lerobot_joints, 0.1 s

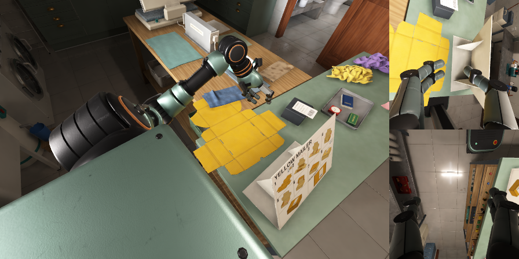R joints -29 128 114 -67 49 115, 427 -413 1156, 0 0 -100, 0 100 0, 126, tips 0 -75 146, 12 74 147, -12 74 147. L joints 21 36 107 59 -90 118, 572 295 1175, 45 -40 -79, 6 -88 48, 36, tips 0 27 146, 12 -26 146, -12 -26 146. Torso joints 886. Base. Head 54 54. Camera 95 58 1637, 34 48 -81, 81 -58 0
{"right_j1.pos": -29.1, "right_j2.pos": 127.5, "right_j3.pos": 113.7, "right_j4.pos": -67.1, "right_j5.pos": 48.7, "right_j6.pos": 115.1, "right_grip.pos": 100, "right_thumb_x.pos": 0.0, "right_thumb_y.pos": -74.9, "right_thumb_z.pos": 145.6, "right_index_x.pos": 11.5, "right_index_y.pos": 73.6, "right_index_z.pos": 146.7, "right_middle_x.pos": -11.5, "right_middle_y.pos": 73.6, "right_middle_z.pos": 146.7, "left_j1.pos": 21.1, "left_j2.pos": 36.0, "left_j3.pos": 106.5, "left_j4.pos": 59.2, "left_j5.pos": -90.4, "left_j6.pos": 117.5, "left_grip.pos": 28, "left_thumb_x.pos": 0.0, "left_thumb_y.pos": 27.1, "left_thumb_z.pos": 145.6, "left_index_x.pos": 11.5, "left_index_y.pos": -25.9, "left_index_z.pos": 146.3, "left_middle_x.pos": -11.5, "left_middle_y.pos": -25.9, "left_middle_z.pos": 146.3, "t1.pos": 885.8, "forward.pos": 0.0, "left.pos": 0.0, "turn_left.pos": 0.0, "pan.pos": 54.5, "tilt.pos": 54.3}

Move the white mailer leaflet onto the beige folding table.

{"right_j1.pos": -29.1, "right_j2.pos": 128.0, "right_j3.pos": 113.9, "right_j4.pos": -66.9, "right_j5.pos": 48.5, "right_j6.pos": 115.3, "right_grip.pos": 100, "right_thumb_x.pos": 0.0, "right_thumb_y.pos": -74.9, "right_thumb_z.pos": 145.6, "right_index_x.pos": 11.5, "right_index_y.pos": 73.6, "right_index_z.pos": 146.8, "right_middle_x.pos": -11.5, "right_middle_y.pos": 73.6, "right_middle_z.pos": 146.8, "left_j1.pos": 21.0, "left_j2.pos": 36.3, "left_j3.pos": 106.3, "left_j4.pos": 59.5, "left_j5.pos": -90.1, "left_j6.pos": 117.4, "left_grip.pos": 29, "left_thumb_x.pos": 0.0, "left_thumb_y.pos": 27.4, "left_thumb_z.pos": 145.1, "left_index_x.pos": 11.5, "left_index_y.pos": -26.1, "left_index_z.pos": 146.2, "left_middle_x.pos": -11.5, "left_middle_y.pos": -26.1, "left_middle_z.pos": 146.2, "t1.pos": 885.8, "forward.pos": -3.7, "left.pos": -52.9, "turn_left.pos": 0.1, "pan.pos": 54.5, "tilt.pos": 54.4}
